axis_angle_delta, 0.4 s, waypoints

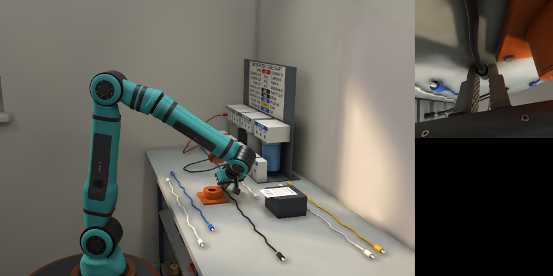R 548 -55 16, -8 71 -70, -99 -11 0, 13. Camera -33 -1621 623, 30 92 -24, 95 -31 0

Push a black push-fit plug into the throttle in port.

position: -0.6 1.8 4.0; rotation: 0.03 0.04 -1.00 4.2; gripper: 0.0
